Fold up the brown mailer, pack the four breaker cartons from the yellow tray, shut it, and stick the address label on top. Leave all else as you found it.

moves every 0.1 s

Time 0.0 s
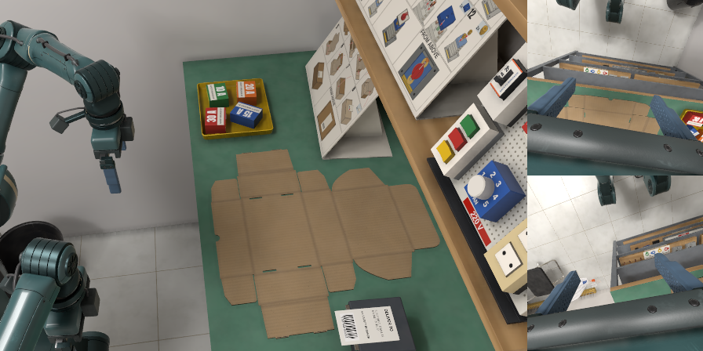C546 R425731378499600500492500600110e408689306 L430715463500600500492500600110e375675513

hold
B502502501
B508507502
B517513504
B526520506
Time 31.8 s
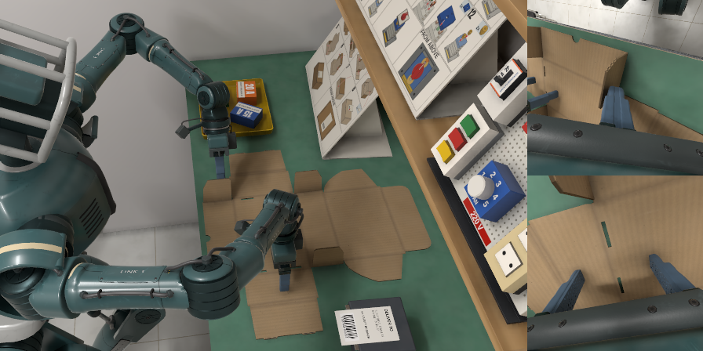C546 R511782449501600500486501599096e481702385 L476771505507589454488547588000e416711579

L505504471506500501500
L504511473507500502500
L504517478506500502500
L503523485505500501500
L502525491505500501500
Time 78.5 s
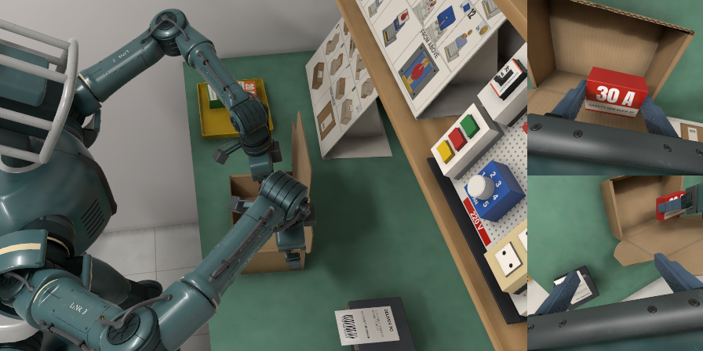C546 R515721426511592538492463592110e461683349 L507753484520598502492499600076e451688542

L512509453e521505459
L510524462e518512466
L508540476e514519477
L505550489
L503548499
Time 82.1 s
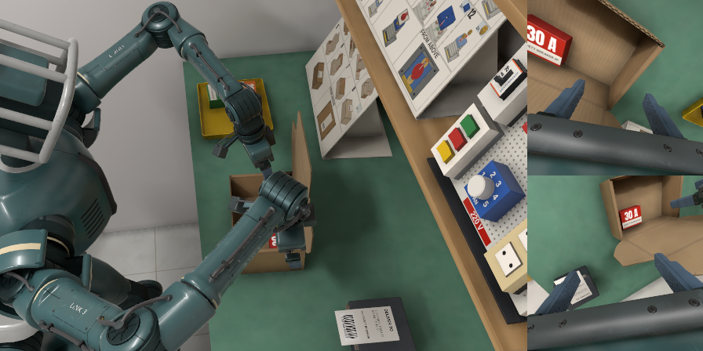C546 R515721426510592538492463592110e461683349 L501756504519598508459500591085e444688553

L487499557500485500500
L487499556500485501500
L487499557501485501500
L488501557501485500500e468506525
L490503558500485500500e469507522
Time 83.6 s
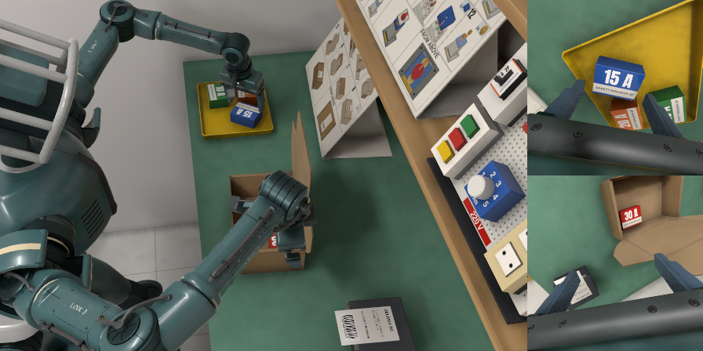C546 R515721426511592538492463592110e461684349 L489768579509598519410500543085e411702580

L500499499
L500502500500501500508
L498510502
L497519504
L497524503e499512502
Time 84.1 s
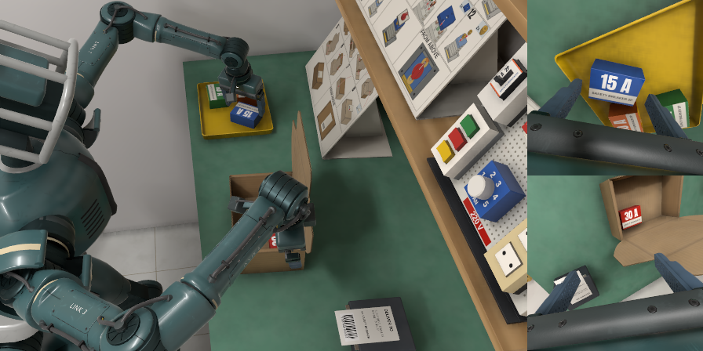C546 R515721426511592538492463592110e461684349 L488773580509598519410500544093e410703580

L499522501
L500513500
hold
L500500500
hold
L500500500500500500480
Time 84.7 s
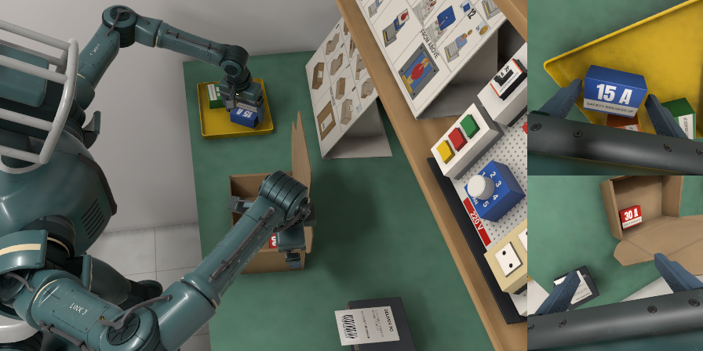C546 R515721426511592538492463592110e461684349 L488778580509598519410500544093e411706580

hold
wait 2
L500500500500500500496
hold
L500499500
L500497500
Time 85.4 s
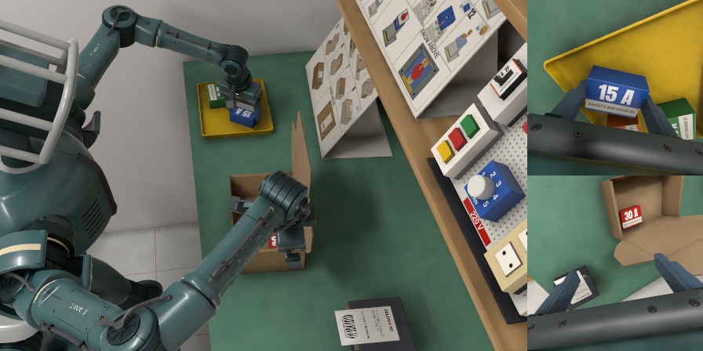C546 R515721426511592538492463592110e461684349 L488778580509598519410499544075e411706580

L500490499
L500472498500502500500
L501456494500505500500
L502451485500510500500
L503459474500514500500
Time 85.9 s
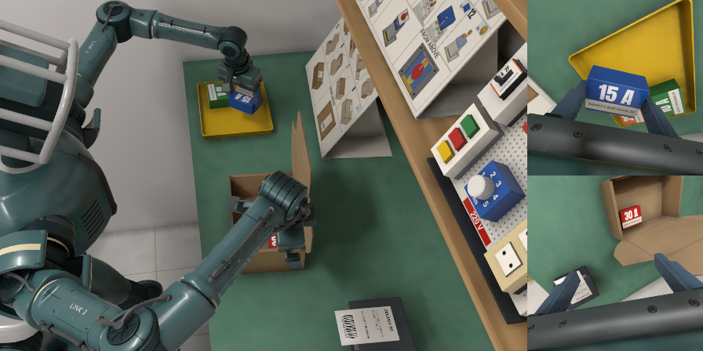C546 R515721426511592538492463592110e461684349 L488760576511598518415500553075e409703580

L505472461500516500500e508486495
L506487451500516501500
L507494446500516501500
L507496446500516500500
L506496446500516500500e521490489
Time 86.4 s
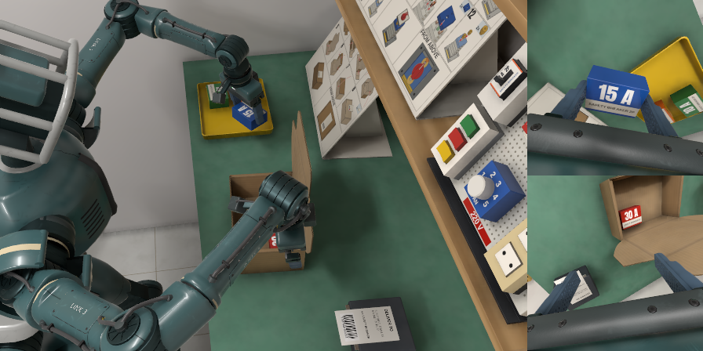C546 R515721426511592538492463592110e461684349 L492754553515598515432499573075e416697577

L507496446500516500500e522488487
L509496446499516500500e526489484
L511497446499517500500e528491481
L513499448500516500500e530492478
L516500448500516500500e532494475
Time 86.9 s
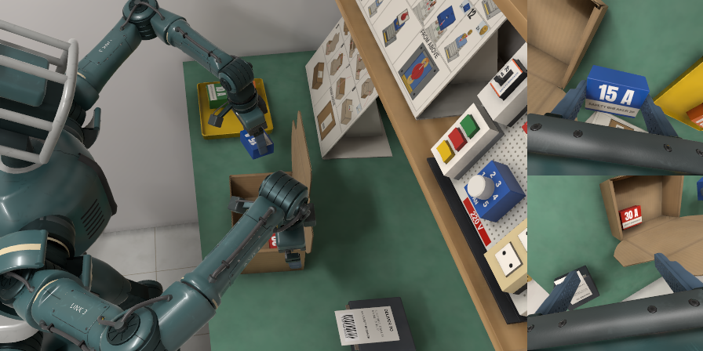C546 R515721426510592538492463592110e461684349 L498753522519598509458499591075e430692568

L517500448500516500500e532495473
L517501448499516500500e531497471
L517502448499516500500e529498469
L517506451500516500500
L514519461500512499500
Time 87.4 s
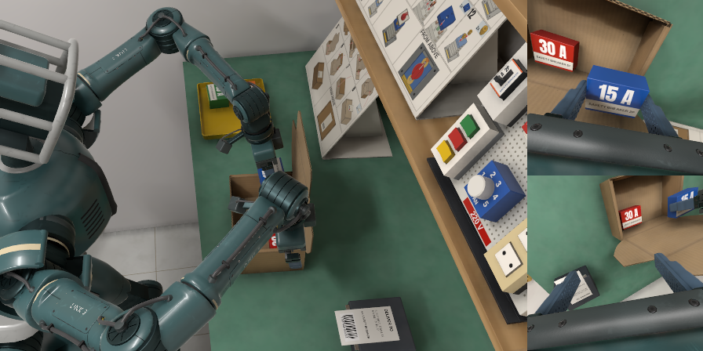C546 R515721426511592538492463592110e461684349 L507755496520598504486499599075e446691552

L510534472500509499500
L506546487
L504549497499501500500e509521495
L502542501
L501529501
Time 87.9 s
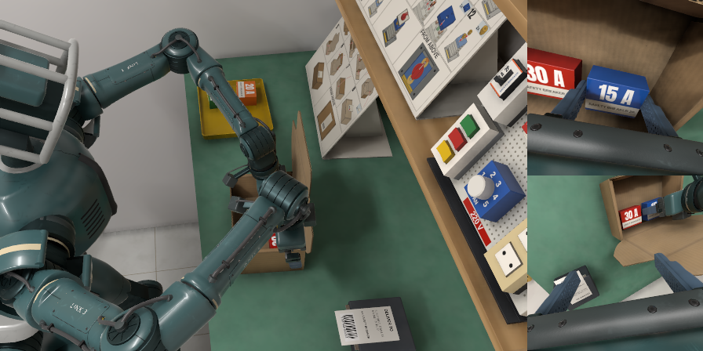C546 R515721426511592538492463592110e461684349 L510777490520598502491500600075e453701546

L500514500
hold
hold
L500500500
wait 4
L500500500500500500511
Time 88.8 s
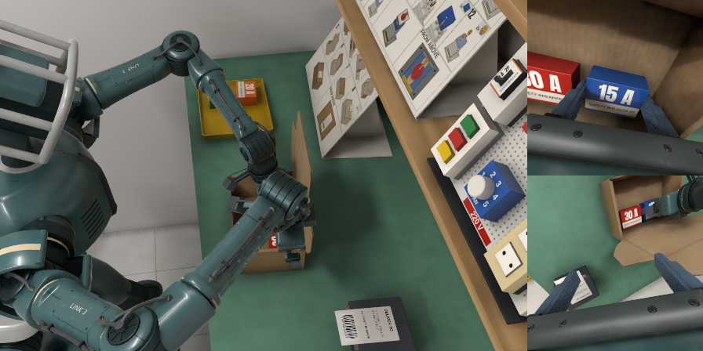C546 R515721426511592538492463592110e461684349 L510778490520598502491500600075e454702545

hold
hold
hold
hold
L500498501
L499487501
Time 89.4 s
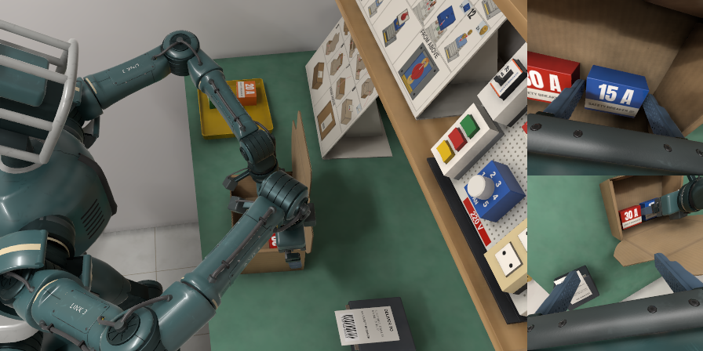C546 R515721426511592538492463592110e461684349 L510778491520598502491500600086e454702546

L498468500
L496454503
L492451511e486476511
L489461524e480480519
L486478538
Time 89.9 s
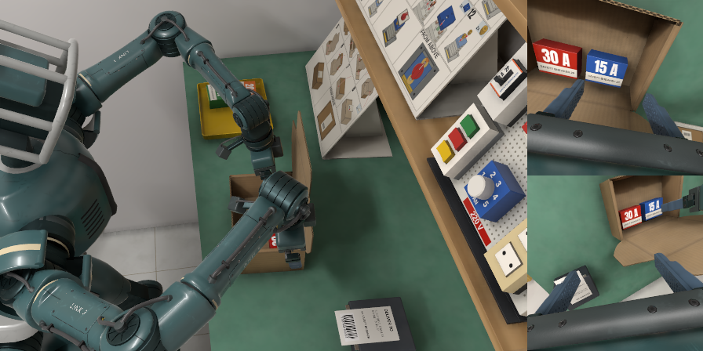C546 R515721426511592538492463592110e461684349 L506757497521598502491500600086e447693551

L484492547
L484498552501501500500
L484498551e465505533
L484499551e463505530
L485500552e463507527
